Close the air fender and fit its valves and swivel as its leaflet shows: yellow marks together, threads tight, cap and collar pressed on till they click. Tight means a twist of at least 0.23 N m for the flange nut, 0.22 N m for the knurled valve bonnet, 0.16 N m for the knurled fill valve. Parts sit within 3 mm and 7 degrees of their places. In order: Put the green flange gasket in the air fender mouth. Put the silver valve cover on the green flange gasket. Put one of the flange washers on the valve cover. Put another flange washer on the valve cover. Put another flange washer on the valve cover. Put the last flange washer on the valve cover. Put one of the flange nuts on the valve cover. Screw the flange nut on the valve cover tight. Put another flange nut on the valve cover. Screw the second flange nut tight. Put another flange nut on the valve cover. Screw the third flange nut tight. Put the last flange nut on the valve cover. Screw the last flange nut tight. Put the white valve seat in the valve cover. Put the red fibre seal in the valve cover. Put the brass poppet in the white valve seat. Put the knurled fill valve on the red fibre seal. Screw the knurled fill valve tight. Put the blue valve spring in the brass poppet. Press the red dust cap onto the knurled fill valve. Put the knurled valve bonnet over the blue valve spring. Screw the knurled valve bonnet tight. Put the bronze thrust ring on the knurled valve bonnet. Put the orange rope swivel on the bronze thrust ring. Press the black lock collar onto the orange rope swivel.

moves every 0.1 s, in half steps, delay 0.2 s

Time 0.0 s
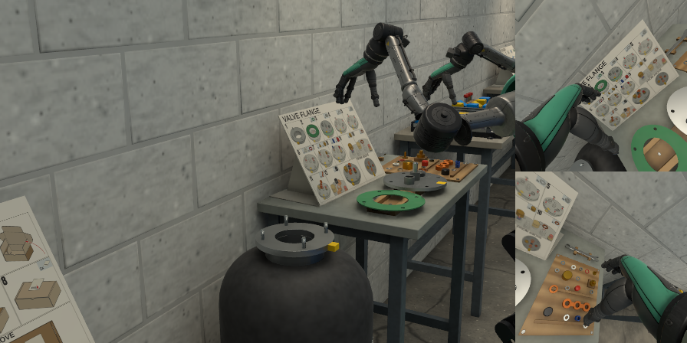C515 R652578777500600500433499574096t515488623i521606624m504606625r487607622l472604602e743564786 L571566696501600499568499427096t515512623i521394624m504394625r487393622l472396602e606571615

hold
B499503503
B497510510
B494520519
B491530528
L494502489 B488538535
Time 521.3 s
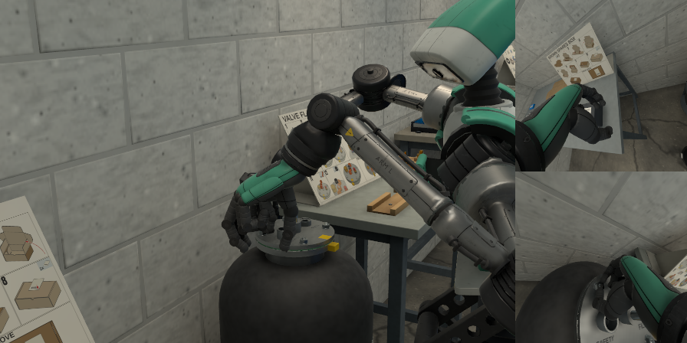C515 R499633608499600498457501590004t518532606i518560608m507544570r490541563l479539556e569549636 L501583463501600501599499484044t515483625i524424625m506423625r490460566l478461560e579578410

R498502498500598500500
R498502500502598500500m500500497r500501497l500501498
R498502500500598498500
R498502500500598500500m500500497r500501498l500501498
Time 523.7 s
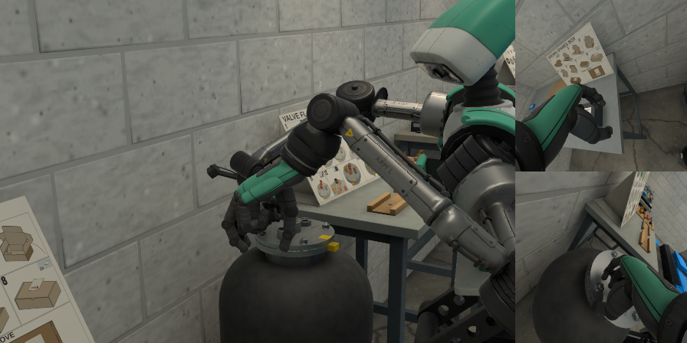C515 R499632608498600499536501593012t517527607i518567608m507542570r490540560l478540555e558557623 L501583463501600501599499484044t515483625i524424625m506423625r490460566l478461560e579578410

R502508500500398500500r500500502
R502508500500406500500r500500502
R502504500500440502500r500500502l501500501
R500500500500476502500
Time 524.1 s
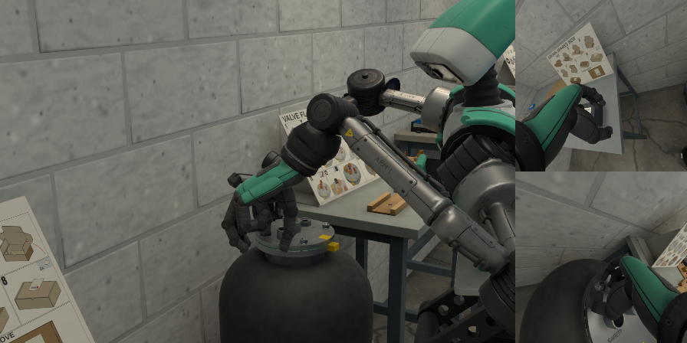C515 R498634608499600499464501593013t517527607i518567608m507544574r490540564l478540558e566551633 L501583463501600501599499484044t515483625i524424625m506423625r490460566l478461560e579578410

hold
Rl500499501
Rt500503500i500497500
Rt500505500i500495500
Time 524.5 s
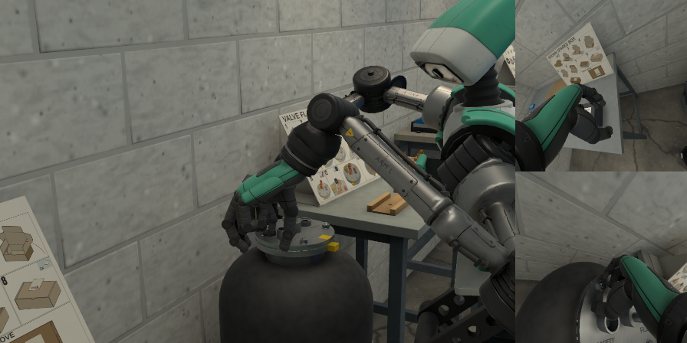C515 R499634608499600499448500585013t517527607i518567608m507544574r490540566l479540559e571549638 L501583463501600501599499484044t515483625i524424625m506423625r490460566l478461560e579578410

Ri500495500
Ri501495500
Rt500497500i501495500
Ri501495500
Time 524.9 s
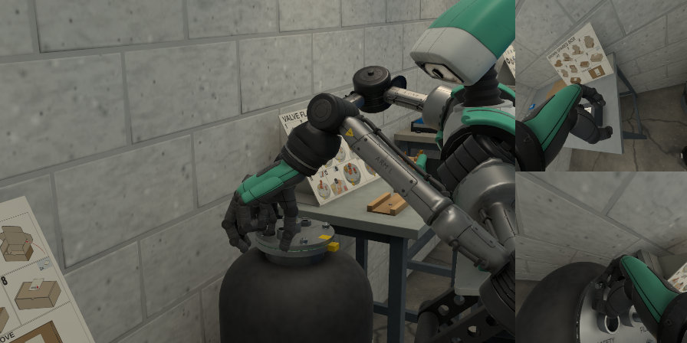C515 R499634608499600499448501585007t517531607i518562608m507544574r490540566l479539560e571549638 L501583463501600501599499484044t515483625i524424625m506423625r490460566l478461560e579578410

Rt501503498i501495497r500500499
Rt501515493i502487491m500500497r500500497l500501498
Rt502524487i504480485l501500497
Rt503524486i506478483m500500497r500500497l501501497
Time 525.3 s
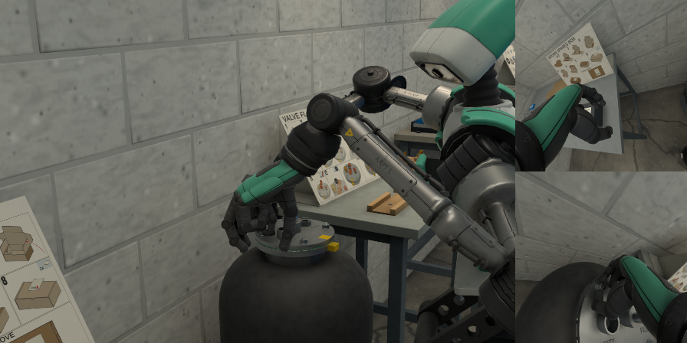C515 R498634608499600499448501586006t518530606i518559608m507544574r490540566l479539559e571549638 L501583463501600501599499484044t515483625i524424625m506423625r490460566l478461560e579578410

R500500498500504500500t503525485i506476482m500500497r500500497l501501497
R500500498500520500500t503525484i506475481m500500497r500500497
R500500498500536500500m500500497r500500497l500500498
R500500500500546500500m500500497r500500497l500500498e475504473
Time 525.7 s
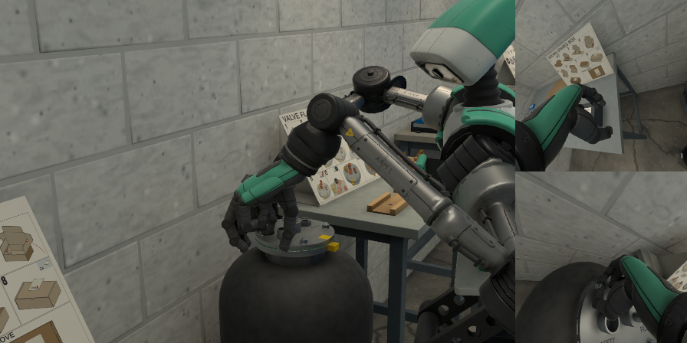C515 R499634608499600499450501587004t518532606i518560609m507544570r490540562l479540556e571550637 L501583463501600501599499484044t515483625i524424625m506423625r490460566l478461560e579578410

R500500500500550500500
R500500500500550500500m500500497r500501497l500501498
R500502500500546500500
R500502500500530500500
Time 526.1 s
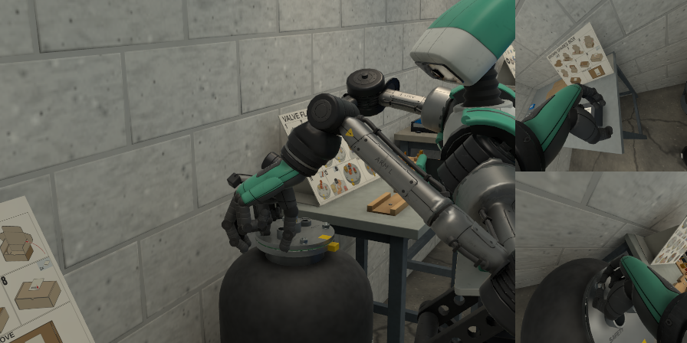C515 R499634608498600499481501598004t518533607i518560609m507544566r490540559l479540553e566551633 L501583463501600501599499484044t515483625i524424625m506423625r490460566l478461560e579578410

Rm500501498r500501499l500501499
hold
hold
R500502500500508498500r499501499l500500499
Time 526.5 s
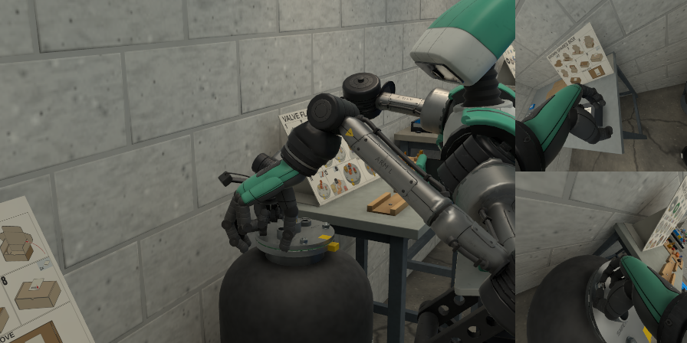C515 R499634608498600499498501600004t518533607i518560609m507544564r490541557l478542552e563553629 L501583463501600501599499484044t515483625i524424625m506423625r490460566l478461560e579578410

R500502500500516498500
R500502500500520500500
R500502500500520500500
R500502500500520500500
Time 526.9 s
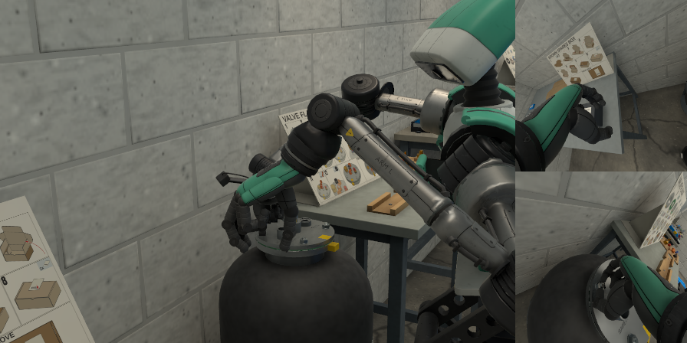C515 R499634608498600500505501600005t517533607i518560609m507545563r490542556l478542551e562553628 L501583463501600501599499484044t515483625i524424625m506423625r490460566l478461560e579578410

R500502500500518500500
R500502500500520500500
R500502500500520500500
R500502500500520500500
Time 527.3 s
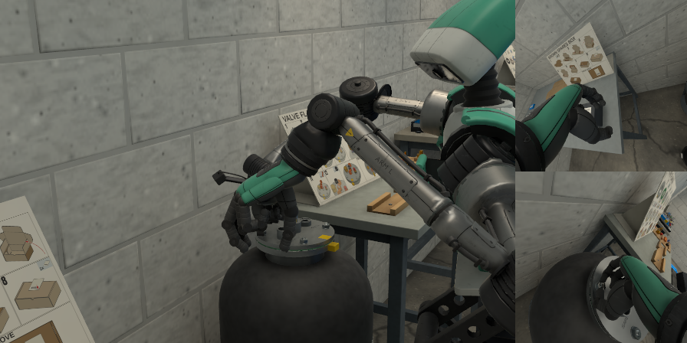C515 R499634608498600500518500598005t517533607i518560609m507545563r490542556l478542551e560555626 L501583463501600501599499484044t515483625i524424625m506423625r490460566l478461560e579578410

R500502500498520500500
R500502500498520500500
R500502500500520500500
R500502500500520500500
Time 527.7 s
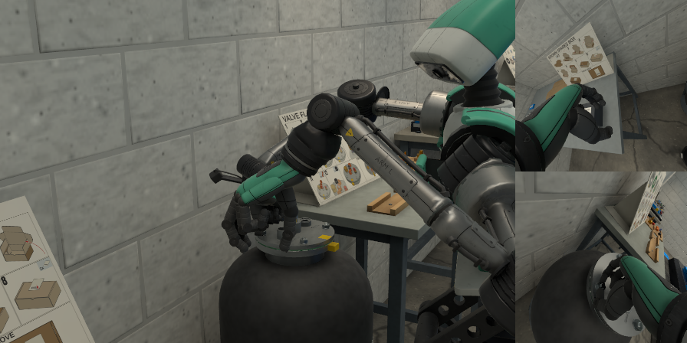C515 R499634608498600500532501595005t517533607i518560609m507545563r490542556l478542551e559556624 L501583463501600501599499484044t515483625i524424625m506423625r490460566l478461560e579578410

R500502500500522500500
R500502500500522500500
R502502500500520500500
R502502500500520500500
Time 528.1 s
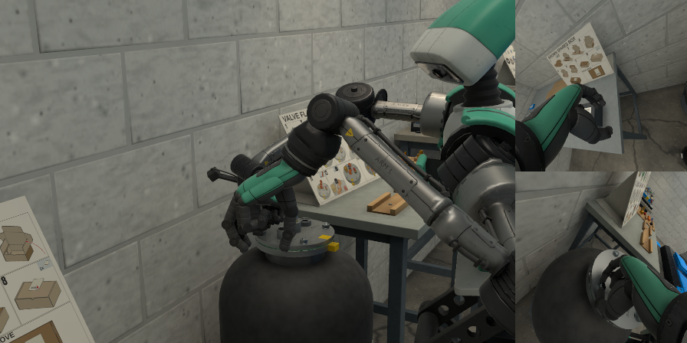C515 R498634608498600500545501589005t516533607i518560609m507545563r490542556l478542551e558558622 L501583463501600501599499484044t515483625i524424625m506423625r490460566l478461560e579578410

R502502500500522500500
R502502500500522500500
R502502498498522500500
R502502498498520500500
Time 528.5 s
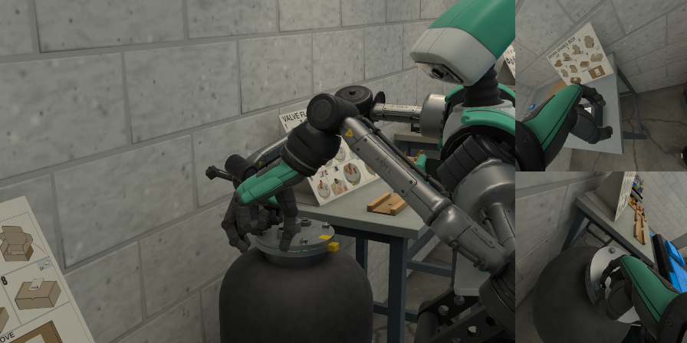C515 R498634608498600501557500582005t514533607i519561609m507545563r490542556l478542551e557559621 L501583463501600501599499484044t515483625i524424625m506423625r490460566l478461560e579578410

R502502498500520500500
hold
hold
hold
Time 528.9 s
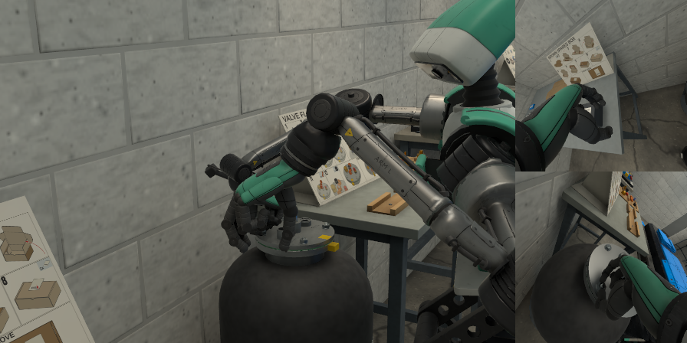C515 R498634608498600501567501574005t513533607i519561609m507545563r490542556l478542551e556561619 L501583463501600501599499484044t515483625i524424625m506423625r490460566l478461560e579578410

R504502499498508500500t509525483r500501500
R504502499498514500500
R502502498500516500500
R502502498500516500500
hold
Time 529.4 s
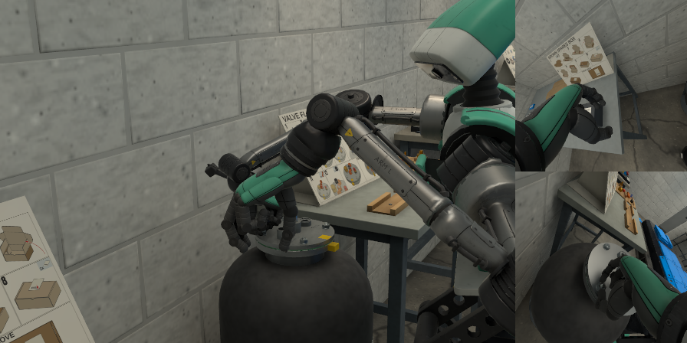C515 R498634608498600501570501571005t513533607i519561609m507545563r490543556l478542551e556561618 L501583463501600501599499484044t515483625i524424625m506423625r490460566l478461560e579578410

hold
R504502499500508500500t511525482
R504502499500514500500
R502502498500516498500
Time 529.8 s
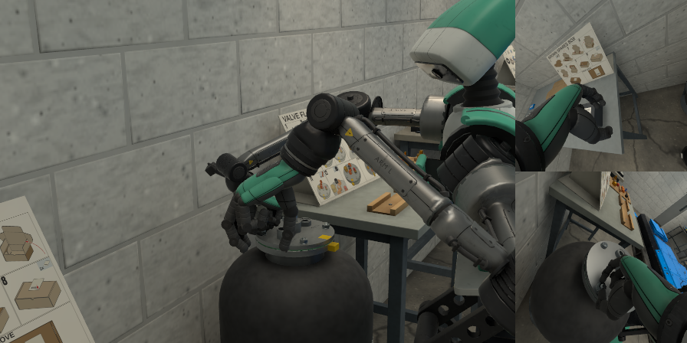C515 R498634608498600501575501567005t512533607i519561609m507545563r490543556l478542551e555562618 L501583463501600501599499484044t515483625i524424625m506423625r490460566l478461560e579578410

R502502498500516498500
R502502498500512500500
hold
hold
